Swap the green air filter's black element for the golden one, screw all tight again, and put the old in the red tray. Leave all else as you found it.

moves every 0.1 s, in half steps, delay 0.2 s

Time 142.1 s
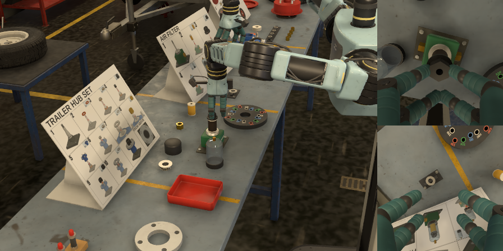C530 R530671699500600500422500438046t519469631i519531631m481531631r481469631e604621717 L514695611500600500500500600018t519516630i519482630m481495627r481506627e538620540

L489498516500346500500t500481492m500517490r500483490
L484498512499346502500
L482498508499346502500
L480498503499346502500
L480498498500346500500i501529486
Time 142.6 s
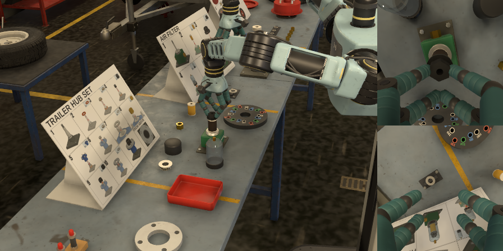C530 R530671699500600500422500438046t519469631i519531631m481531631r481469631e604621717 L511695615501600500411501546018t519517630i519482630m481495627r481506627e539618546

L479498493500346500500
L482498488500346500500t500481492i501528486m500516491r500484491
L484498484500346500500e509482512
L488498480499346502500
L491498479499352502500t500482492m500515491r500485491
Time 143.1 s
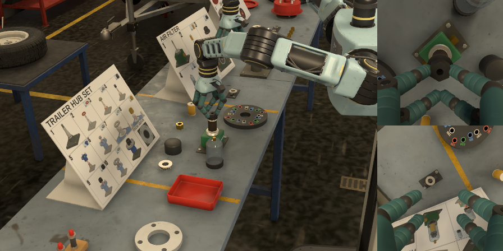C530 R530671699500600500422500438046t519469631i519531631m481531631r481469631e605621717 L506695615501600500418500443018t519517630i519483630m481495627r481506627e540616550

L496498479499372502500i501527487
L498498483502400501500t500487495i501520492m500511494r500489494
L502498488502436501500t500496499i500506499m500503499r500497499
L502498492500466500500t500501500i500499500m500499500r500501500
L502498497500492500500t500503500i500497500m500497500r500503500
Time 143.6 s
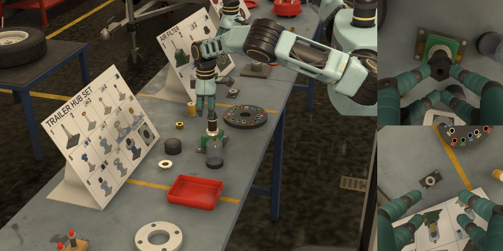C530 R530671699500600500422500438046t519469631i519531631m481531631r481469631e605621717 L504694611500600500494500400018t518517630i519483630m481495627r481506627e542611551

L502498501500512500500t500505500i500495500m500493501r500506501
L503498504500538500500t500509500i500491500m500486502r500514502
L505500507500566500500i500494500m500485503r500514503
L507500513500600500500t500503500i500497500m500488502r500512502
L512500516500626500500m500492501
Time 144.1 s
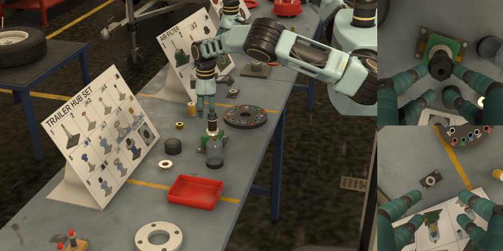C530 R530671699500600500422500438046t519469631i519531631m481531631r481469631e605621717 L504694611500600500491500400034t518525631i519475631m481485629r481515629e542611550

L515500515500642500500m500495501r500504501
L517498514500648500500r500503501
L522498510500650500500
L524498506500650500500
L527500501500650500500
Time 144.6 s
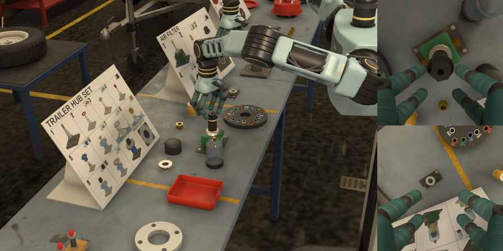C530 R530671699500600500422500438046t519469631i519531631m481531631r481469631e604621717 L506694615500600500416500445036t518526631i519474631m481475631r481525631e541615550

L525498496500650500500
L525500491500650500500e495508481
L521498487500650500500e494508478
L520498484501650498500e495508476
L516500479501650498500
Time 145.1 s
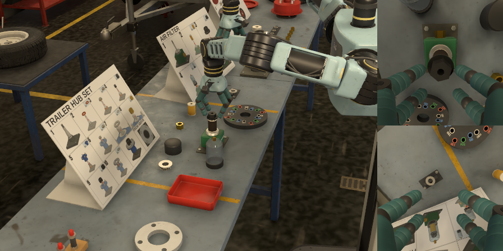C530 R530671699500600500422500438046t519469631i519531631m481531631r481469631e604621717 L511694615500600500411500546036t518526631i519474631m481474631r481526631e539618547

L514500476500650500500
L507500474500650500500
L503498474500652500500
L497498473500652500500
L493498476500650500500
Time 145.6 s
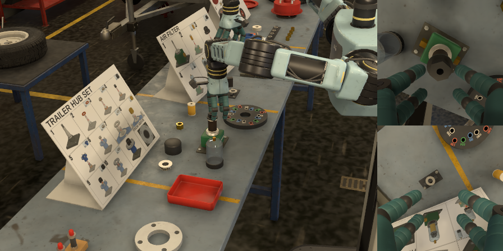C530 R530671699500600500422500438046t519469631i519531631m481531631r481469631e604621717 L514694611500600500497500600036t518526631i519474631m481474631r481526631e538619541

L489500478500650500500e495514484
L485500482500650500500
L481500485500650500500
L478500490500652500500
L478498495500646500500
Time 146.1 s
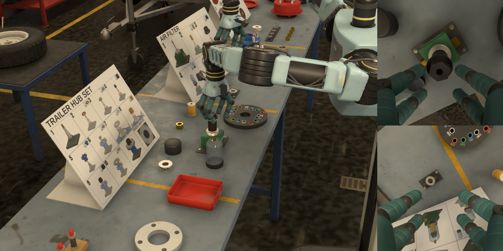C530 R530671699500600500422500438046t519469631i519531631m481531631r481469631e604621717 L511694607500600500586500551036t518526631i519474631m481474631r481526631e537622536

L480500498500630500500
L486498501500606500500t500494500i500507500m500507500r500493500
L493500501500570500500t500489500i500512500m500511500r500489500
L498498499500540500500t500496500i500503500m500503500r500497500
Lt500493498i500512496m500512496r500488496
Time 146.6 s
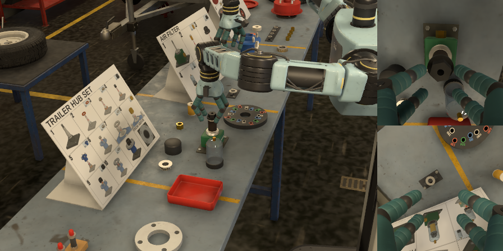C530 R530671699500600500422500438046t519469631i519531631m481531631r481469631e605621717 L507694607500600500593500463030t518523631i519477631m481477631r481523631e536626536

L501498498t500485494i500524489m500523490r500476489
Lt500477489i500536480m500534481r500466480
Lm500526484r500474484
Lt500477489i500535480m500522486r500478486
hold
